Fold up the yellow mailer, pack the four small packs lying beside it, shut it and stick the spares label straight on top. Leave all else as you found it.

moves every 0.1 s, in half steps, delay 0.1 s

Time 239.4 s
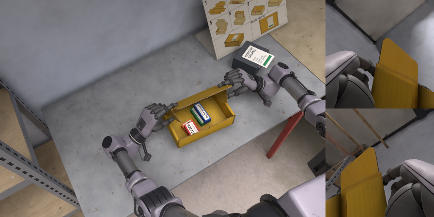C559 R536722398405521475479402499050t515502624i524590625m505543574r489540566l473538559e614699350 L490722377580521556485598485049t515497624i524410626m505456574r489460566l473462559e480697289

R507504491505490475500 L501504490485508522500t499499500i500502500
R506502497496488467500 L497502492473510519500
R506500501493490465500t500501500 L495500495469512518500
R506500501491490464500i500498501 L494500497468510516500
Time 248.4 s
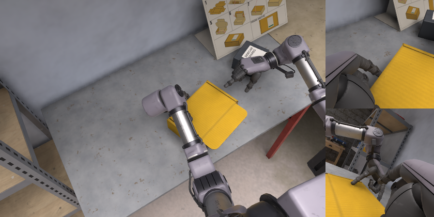C559 R552722403447579469419442494070t515488623i526603625m505543575r489540566l473538559e623701346 L504738391555583489511480403066t516509624i525400625m505456575r489460566l473462559e518701302

R504504452472520482500 Lt498498501
R504506452472520482500 Lt498497501
R506504452472520480500
R506504452472520480500 Lt497498501i500501501
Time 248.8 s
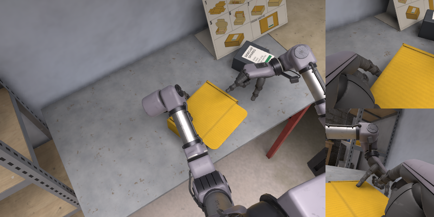C559 R553722394452579461412455516071t515488623i526603625m505543575r489540566l473538559e625706336 L504738391555583489512479403065t516508624i525399625m505456575r489460566l473462559e518701302

R506506452472520480500
R506506452472520480500
R506506452473518478500 Lt499495501i500506501m500500499
R506506454474518480500 Lt499493502i499508502m500500497r500500498l500500499
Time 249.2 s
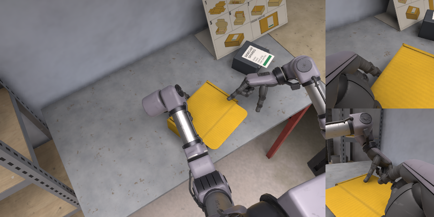C559 R554723385457577454411470534071t515488623i526603625m505543575r489540566l473538559e626709328 L504738391555583489512479403065t516508624i525399626m505456575r489460566l473462559e518701302

R506506452472520480500 Ll500500498
R506506452472520480500 Lm500500497r500500497
R506506452473518478500 Ll500500498
R506506454475518478500
